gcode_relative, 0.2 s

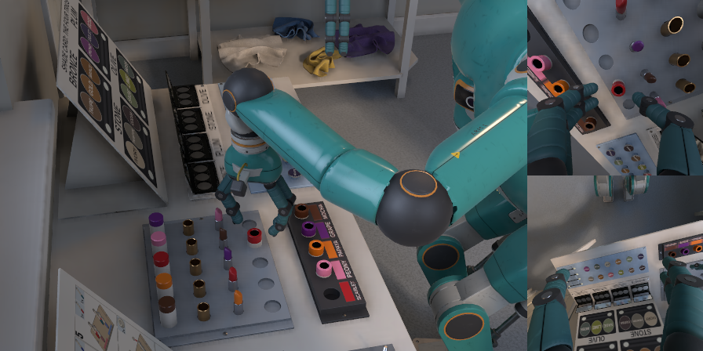R 385 -49 256, 0 0 -100, 0 100 0, 126, tips 0 -75 146, 12 74 147, -12 74 147. L 521 244 58, -5 1 -100, 94 -33 -5, 48, tips 0 33 145, 12 -32 147, -12 -32 146. Camera 518 1133 816, -1 -80 -60, -100 1 0

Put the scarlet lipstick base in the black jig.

T2 G91 G1 X3.9 Y-3.1 Z-4.7 A0.0 B0.0 C0.0 S48.0
